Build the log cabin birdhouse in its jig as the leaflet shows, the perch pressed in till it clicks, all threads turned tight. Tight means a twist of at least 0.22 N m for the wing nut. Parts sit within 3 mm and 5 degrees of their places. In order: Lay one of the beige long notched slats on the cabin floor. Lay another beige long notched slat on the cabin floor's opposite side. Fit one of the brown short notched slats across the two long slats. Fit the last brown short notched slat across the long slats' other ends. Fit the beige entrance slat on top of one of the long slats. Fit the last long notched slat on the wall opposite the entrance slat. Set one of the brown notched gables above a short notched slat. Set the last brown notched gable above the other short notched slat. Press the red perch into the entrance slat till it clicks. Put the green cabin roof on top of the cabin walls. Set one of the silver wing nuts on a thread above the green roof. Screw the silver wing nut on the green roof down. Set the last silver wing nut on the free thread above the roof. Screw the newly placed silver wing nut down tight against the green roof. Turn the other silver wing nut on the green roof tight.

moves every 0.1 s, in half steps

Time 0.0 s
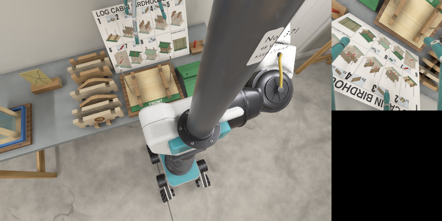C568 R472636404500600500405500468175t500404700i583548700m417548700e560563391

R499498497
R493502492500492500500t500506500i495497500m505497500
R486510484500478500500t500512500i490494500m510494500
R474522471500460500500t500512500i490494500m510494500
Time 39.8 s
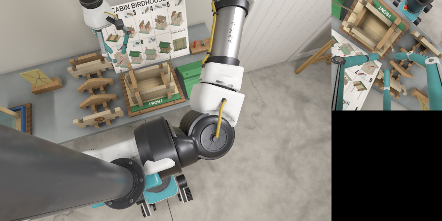C568 R450629358500600500409500458040t500474699i523513699m478513699e538562362

R411558555500438500500
R401568561502430501500
R397570564502426501500
R397572564502424501500
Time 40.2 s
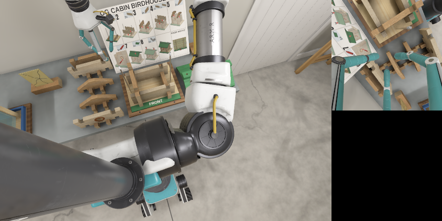C568 R433640369501600499435500424040t500474699i523513699m478513699e523569367

R397572564501424503500
R397572564501426503500
R395570565503426504500
R395570565504426502500
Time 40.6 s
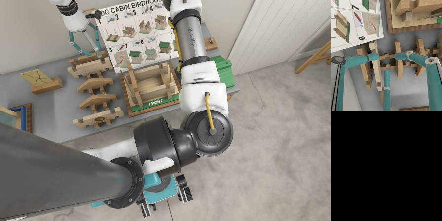C568 R419651379501600498467499406040t500474699i523513699m478513699e506579369

R396570566504424502500
R397572564504424502500
R401570561503428504500
R418566550503440504500
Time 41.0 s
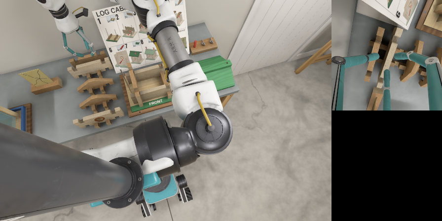C568 R400664391501600499513499401040t500474699i523513699m478513699e487588366

R438556538504454502500
R464536522504472502500
hold
R495504502502496501500
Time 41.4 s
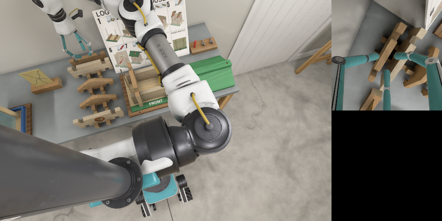C568 R394670395500600499529499404040t500474699i523513699m478513699e477594362

hold
hold
hold
R499518497
R499536497502500501500
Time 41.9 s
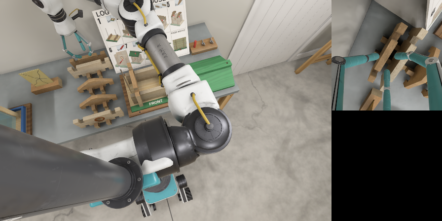C568 R394671395500600500529500404040t500474699i523513699m478513699e477594362

R500552496
R497552496
R498538495
hold
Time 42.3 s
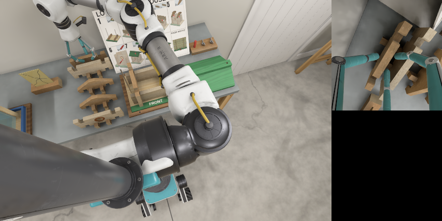C568 R394679395500600500529500404040t500474699i523513699m478513699e477599363

R499506497
hold
hold
hold
Rt500505500i495497500m504497500
